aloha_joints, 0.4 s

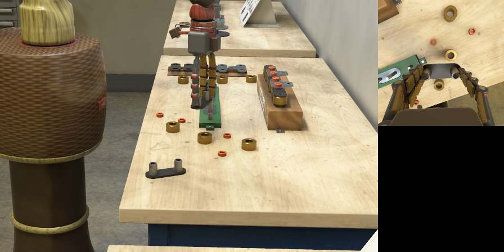R joints 15 17 33 97 -1 32 -7, 546 -137 121, 1 -1 -100, -13 -99 1, 81. Torso joints 328. Base. Camera 891 -1743 623, -22 92 -34, 97 23 1
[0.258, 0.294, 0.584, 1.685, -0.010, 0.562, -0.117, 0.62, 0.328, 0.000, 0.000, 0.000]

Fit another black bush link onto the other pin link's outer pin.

[0.061, 0.264, 0.605, 1.726, 0.012, 0.534, -0.212, 0.55, 0.328, 0.000, 0.000, 0.000]
